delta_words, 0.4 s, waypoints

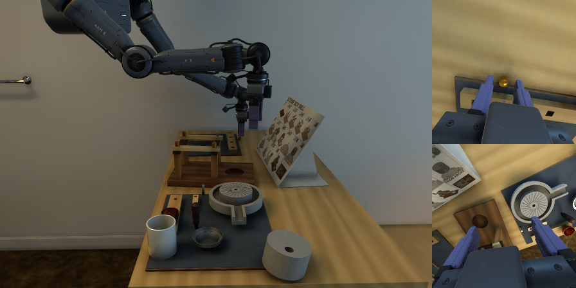R 127 259 1000, 0 100 0, -25 0 -97, 94. L 130 488 1628, 0 100 0, 2 0 -100, 37. Base. Camera 528, 0 32 95, 100 1 0

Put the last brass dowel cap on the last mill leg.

R right 0 L right 1 down 25 near 1 tipaway 0 B500500500
